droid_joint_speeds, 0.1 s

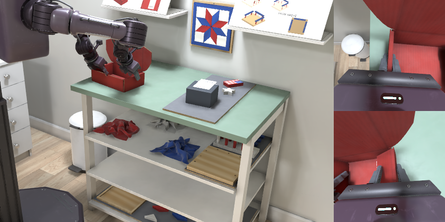R joints 78 42 -102 102 -37 -31 131, 574 -87 62, 56 24 -79, 13 -97 -20, 41. L joints 76 34 -106 101 -51 -52 153, 548 121 25, 62 8 -78, 13 -99 0, 9. Torso joints 748. Base. Camera -592 -1503 730, 64 64 -42, 72 -69 4

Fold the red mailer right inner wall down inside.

[-0.02, -0.01, -0.03, 0.05, 0.04, -0.17, -0.01, 0.63, 0.00, 0.00, 0.00, 0.00, -0.01, 0.00, 0.00, 0.93, 0.000, 0.000, 0.000, 0.00]
